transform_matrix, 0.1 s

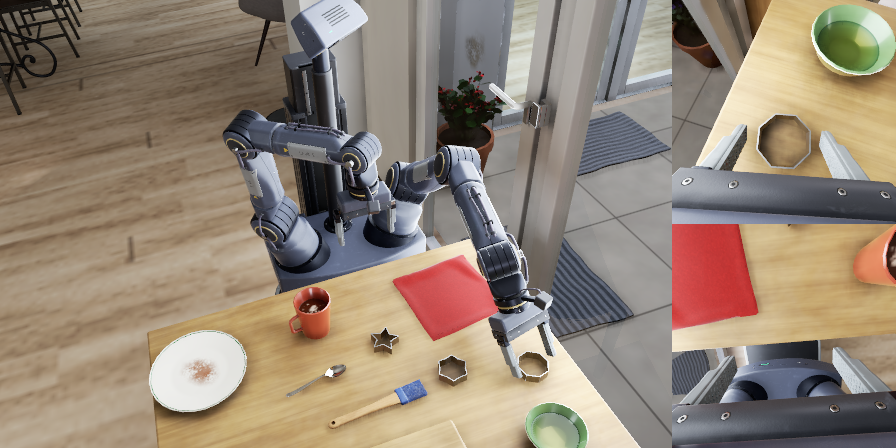R 375 -35 149, 0 0 -100, 0 -100 0, 110. L 748 187 29, 56 13 -82, 22 -97 0, 83. Camera 1352 -339 1064, -74 18 -65, 30 95 -8
right matrix: 1.000 0.000 -0.002 0.375 0.000 -1.000 0.000 -0.035 -0.002 0.000 -1.000 0.149; gripper: 0.110
left matrix: 0.799 0.225 0.558 0.748 0.184 -0.974 0.129 0.187 0.572 0.000 -0.820 0.029; gripper: 0.083

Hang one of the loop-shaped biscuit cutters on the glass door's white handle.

right matrix: 1.000 0.000 -0.001 0.375 0.000 -1.000 0.000 -0.035 -0.001 0.000 -1.000 0.149
left matrix: 0.798 0.230 0.557 0.749 0.189 -0.973 0.132 0.188 0.572 0.000 -0.820 0.021; gripper: 0.076
